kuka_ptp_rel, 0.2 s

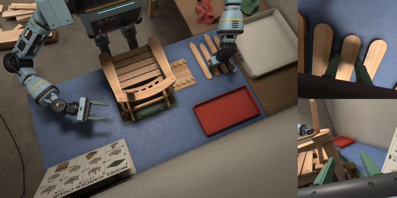R joints 43 58 -35 102 -35 35 -86, 518 -219 176, 44 89 -8, 89 -45 -3, 60. L joints 115 69 -124 92 -90 59 23, 451 478 13, 0 0 -100, 0 -100 0, 35. Torso joints 449. Base. Camera 782 -126 1112, -25 13 -96, 38 93 3

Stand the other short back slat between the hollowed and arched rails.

R: PTP_REL {A1 -0.09, A2 0.05, A3 0.07, A4 0.07, A5 0.05, A6 -0.01, A7 -0.05}
L: PTP_REL {A1 1.69, A2 1.16, A3 0.72, A4 1.49, A5 -0.16, A6 2.29, A7 0.23}
L: GRIP(0.6)
